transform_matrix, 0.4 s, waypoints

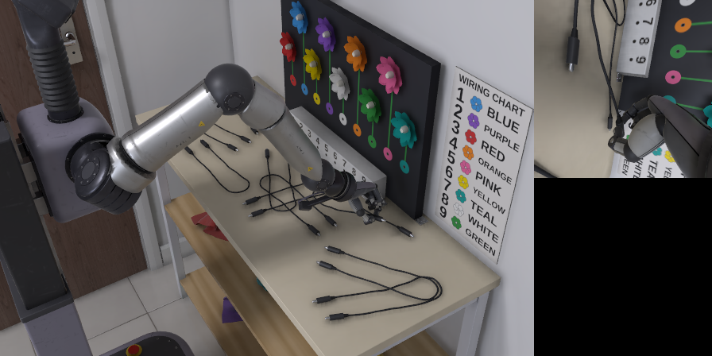R 591 -303 54, 27 -57 -77, 87 49 -6, 3, tips 16 27 90, 15 48 91, 5 37 53, -9 36 46. Base. Camera -104 -1130 1013, 36 70 -62, 87 -50 -6
matrix: -0.411 0.871 0.269 0.591 0.658 0.488 -0.574 -0.303 -0.631 -0.059 -0.774 0.054; gripper: 0.003; thumb: 0.016 0.027 0.090; index: 0.015 0.048 0.091; middle: 0.005 0.037 0.053; ring: -0.009 0.036 0.046
base: 0.000 0.000 0.000

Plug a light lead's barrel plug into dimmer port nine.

matrix: -0.742 0.492 0.455 0.567 0.275 0.843 -0.463 -0.243 -0.611 -0.218 -0.761 0.054; gripper: 0.000; thumb: 0.017 0.036 0.086; index: 0.017 0.040 0.087; ring: -0.009 0.036 0.047
